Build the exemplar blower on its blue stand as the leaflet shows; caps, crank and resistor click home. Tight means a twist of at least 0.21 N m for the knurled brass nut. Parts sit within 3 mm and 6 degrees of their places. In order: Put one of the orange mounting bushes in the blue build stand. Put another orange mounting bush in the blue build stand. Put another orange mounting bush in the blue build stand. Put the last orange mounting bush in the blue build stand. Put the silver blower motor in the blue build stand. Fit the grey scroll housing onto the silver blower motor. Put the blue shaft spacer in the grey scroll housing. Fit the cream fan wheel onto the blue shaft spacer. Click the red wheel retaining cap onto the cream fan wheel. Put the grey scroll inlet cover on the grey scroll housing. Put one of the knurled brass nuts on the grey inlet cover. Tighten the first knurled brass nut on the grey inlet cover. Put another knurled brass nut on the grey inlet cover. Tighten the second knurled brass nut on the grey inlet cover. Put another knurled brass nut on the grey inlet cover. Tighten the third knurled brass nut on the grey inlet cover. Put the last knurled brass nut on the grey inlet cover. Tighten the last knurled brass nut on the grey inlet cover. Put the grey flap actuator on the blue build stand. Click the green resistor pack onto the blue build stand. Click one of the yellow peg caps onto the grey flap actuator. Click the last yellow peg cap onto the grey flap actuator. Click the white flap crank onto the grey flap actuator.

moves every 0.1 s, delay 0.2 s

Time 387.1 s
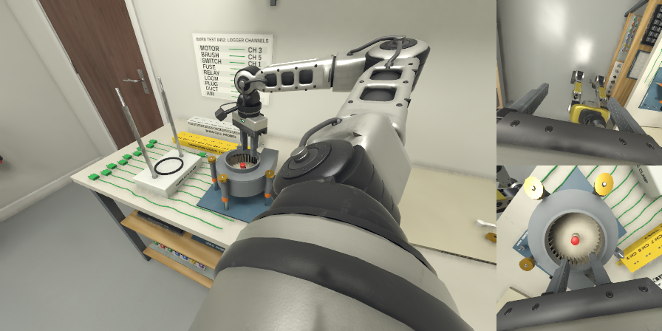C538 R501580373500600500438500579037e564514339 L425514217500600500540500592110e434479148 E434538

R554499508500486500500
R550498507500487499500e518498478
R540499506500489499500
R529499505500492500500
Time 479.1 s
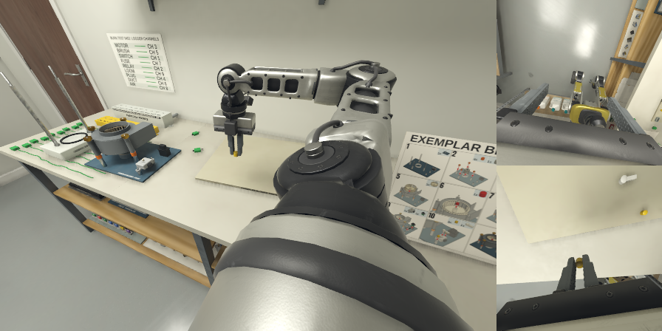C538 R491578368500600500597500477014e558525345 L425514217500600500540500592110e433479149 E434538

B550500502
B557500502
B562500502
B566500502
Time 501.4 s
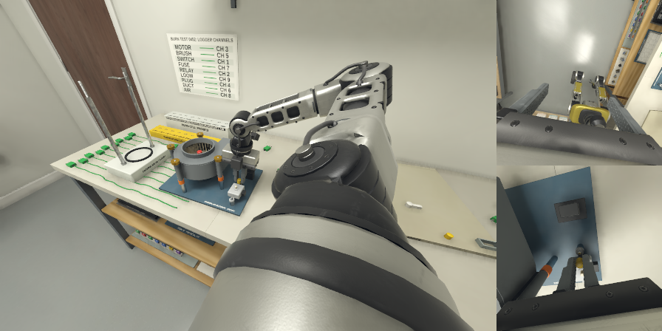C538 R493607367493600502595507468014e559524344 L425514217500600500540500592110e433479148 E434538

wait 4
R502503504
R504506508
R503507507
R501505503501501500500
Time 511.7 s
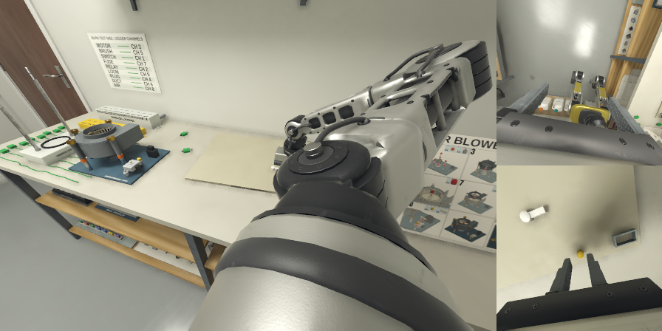C538 R537613370500600500595500468029e577515327 L425515217500600500540500592110e433479148 E434538

hold
R500501500
hold
hold
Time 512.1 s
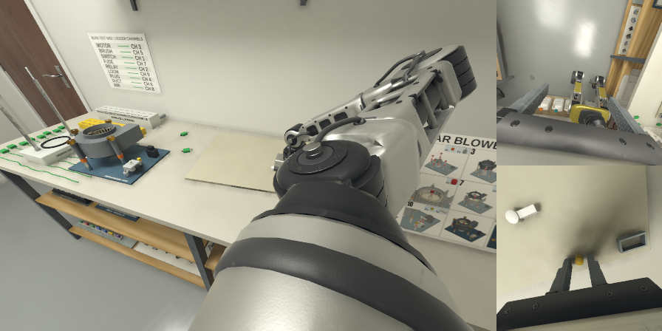C538 R537618369500600500595500468029e575517329 L425515217500600500540500592110e433479148 E434538

R500500500500500500471
hold
hold
hold
hold
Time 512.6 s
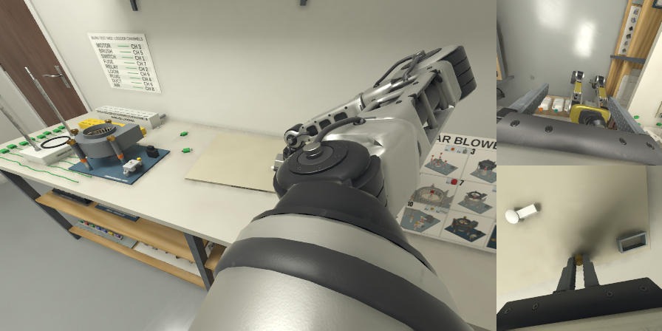C538 R537618369500600500595500468014e575517329 L425515217500600500540500592110e433479148 E434538

hold
R500492500
R499477500e507495490
R491468497e507493489
R476468492499501500500e502494495
R463472488499502500500e497499503
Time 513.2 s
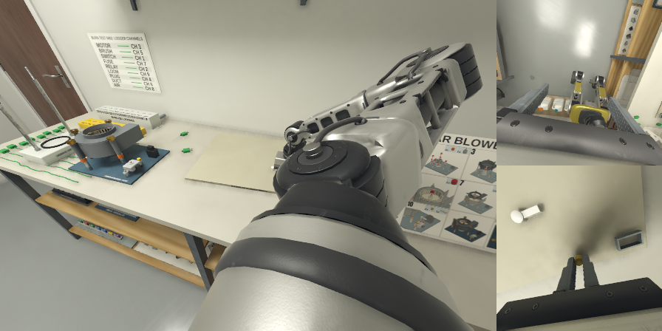C538 R537614369500600500595500468014e576516327 L425515217500600500540500592110e433479148 E434538

R457475487500502500500
R456477487500502500500
R456478486
R455478486500502500500
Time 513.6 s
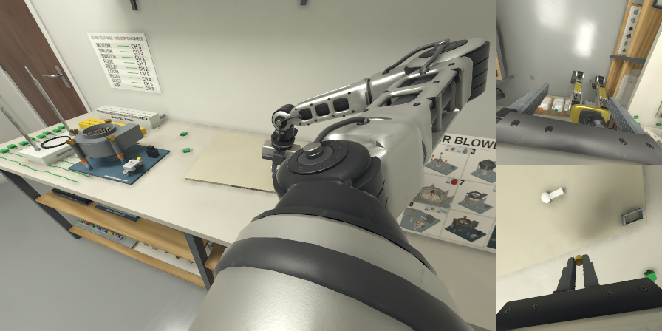C538 R526602366500600500594500466014e576514327 L425515217500600500540500592110e434479148 E434538

R455478486500502500500
R456478487500502500500
R456478487499502500500
R457478487
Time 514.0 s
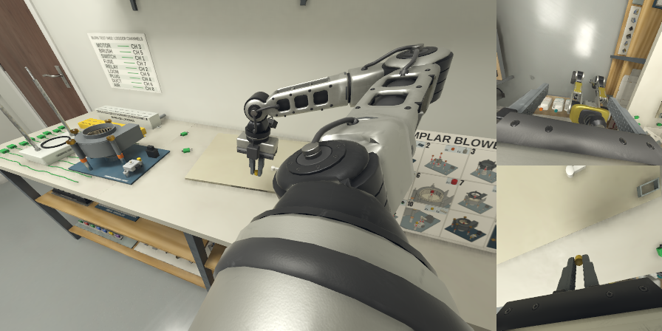C538 R504592359500600500593500463014e569517335 L425515217500600500540500592110e433479148 E434538

R460480488500502501500
R466483490
R474487492500501500500
R484492495
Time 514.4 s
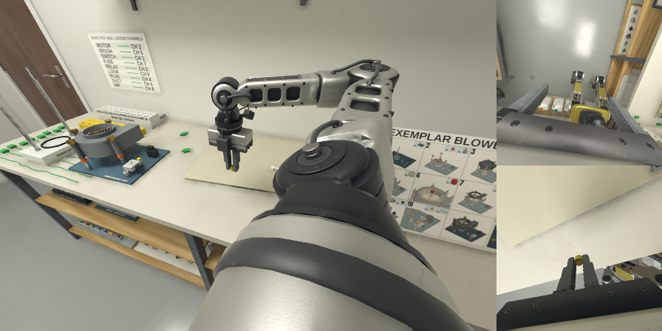C538 R487582354500600500592500461014e558525345 L425515217500600500540500592110e434479148 E434538

R493497498
hold
hold
hold
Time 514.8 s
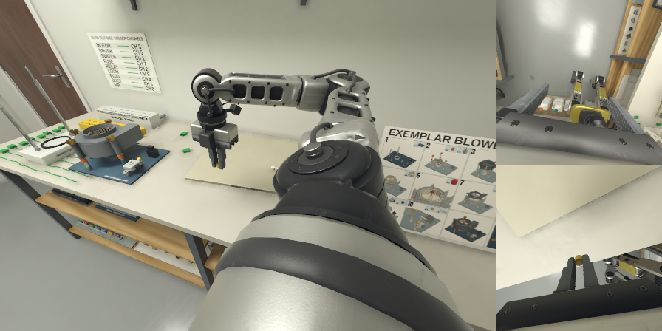C538 R479579351500600500592500460014e551529349 L425515217500600500540500592110e434479148 E434538

hold
hold
R501501500
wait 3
B503500500
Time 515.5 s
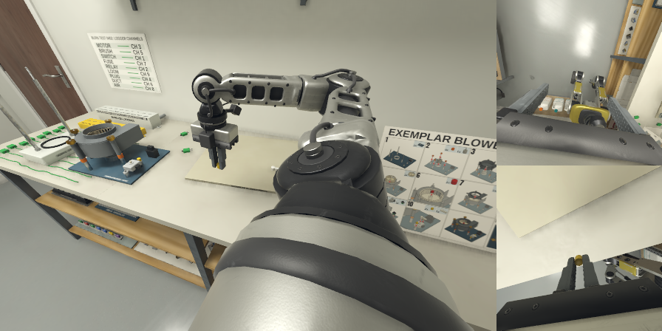C538 R479579351500600500592500460014e551529349 L425515217500600500540500592110e433479148 E434538

B509500501
B519500502
B529500503
B538500504
B546500506
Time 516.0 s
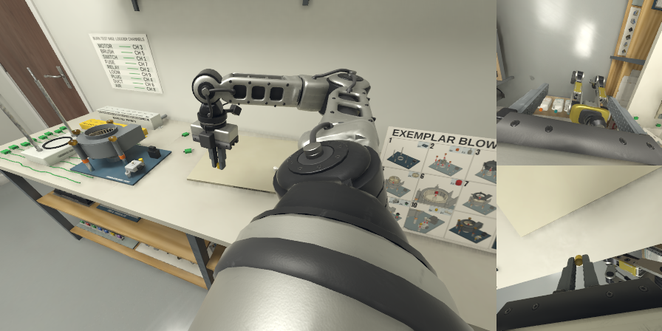C538 R479579352500600500592500460014e550529349 L425514217500600500540500592110e433479148 E434538

B554500507
B560501507
B564501507
B567501507
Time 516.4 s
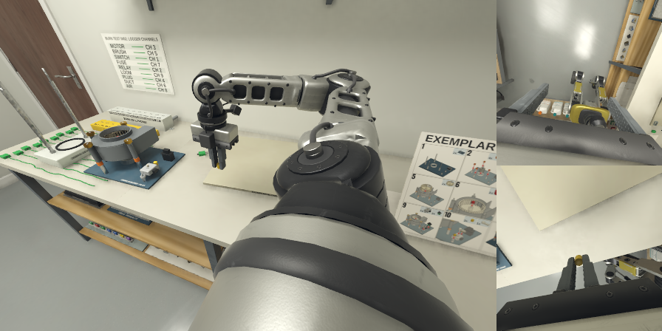C538 R479579352500600500592500460014e550529349 L425515217500600500540500592110e433479148 E434538

B570500508
B570500508
B569500508
B566501508
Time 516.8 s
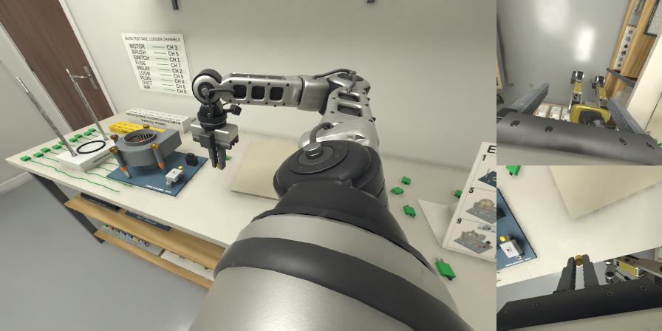C538 R479579352500600500592500460014e551529349 L425515217500600500540500592110e433479148 E434538

B563501507
B557500507
B550500506
B543500505
